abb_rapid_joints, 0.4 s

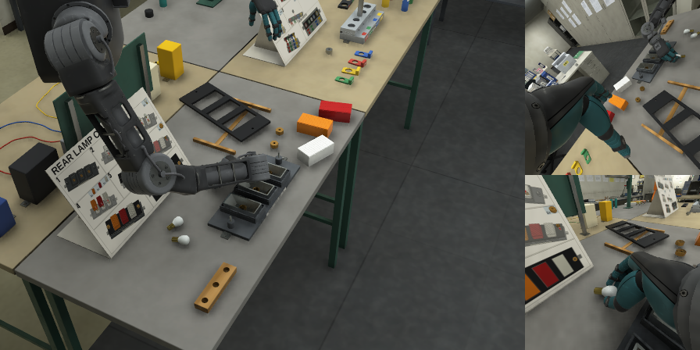R joints 20 19 -53 68 -97 72 126, 304 -33 26, -59 6 -81, 9 100 1, 20, tips 15 29 124, 24 63 125, 6 64 125, -10 40 62. L joints 1 57 3 102 86 -76 -50, 465 400 297, 0 0 -100, -53 85 0, 96, tips 15 12 123, 21 -106 124, 4 -106 125, -13 -107 122. Torso joints 547. Base. Camera 381 -1402 1280, 3 74 -67, 100 -5 0
T_ROB_R: MoveAbsJ [20.0,19.5,-53.4,67.9,-96.6,72.0,126.1], vmax, fine, tool0;
T_ROB_R: g_MoveTo 19.8;
T_ROB_R: Set_thumb [15.3,28.8,123.9];
T_ROB_R: Set_index [23.9,63.0,125.1];
T_ROB_R: Set_middle [5.9,64.2,124.7];
T_ROB_R: Set_ring [-10.0,40.3,61.9];
T_ROB_L: MoveAbsJ [0.8,57.2,3.3,102.2,86.4,-75.7,-50.4], vmax, fine, tool0;
T_ROB_L: g_MoveTo 96.0;
T_ROB_L: Set_thumb [15.1,12.0,123.1];
T_ROB_L: Set_index [21.1,-105.7,124.2];
T_ROB_L: Set_middle [4.0,-106.2,125.3];
T_ROB_L: Set_ring [-12.5,-106.9,121.5];
Set_torso [547.4];
Set_base [0.0,0.0,0.0];

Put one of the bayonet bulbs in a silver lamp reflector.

T_ROB_R: MoveAbsJ [20.0,28.8,-55.2,89.1,-103.6,70.7,127.7], vmax, fine, tool0;
T_ROB_R: g_MoveTo 5.3;
T_ROB_R: Set_thumb [16.3,39.1,121.5];
T_ROB_R: Set_index [22.9,56.8,123.0];
T_ROB_R: Set_middle [5.8,59.4,123.1];
T_ROB_R: Set_ring [-10.0,40.8,57.6];
Set_base [-0.2,0.1,0.0];
